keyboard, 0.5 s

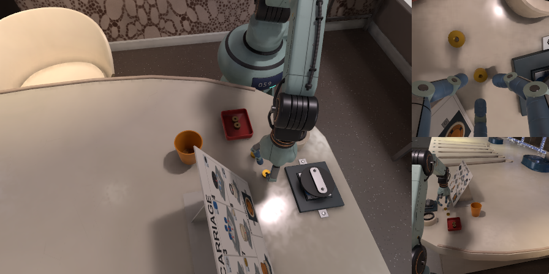R 185 667 325, 1 100 -1, 79 -1 -61, 39, tips 0 -28 147, 23 14 147, -23 14 147. Base. Camera 723, 0 84 54, 100 -1 0

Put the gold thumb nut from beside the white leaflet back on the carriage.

> d1 f34
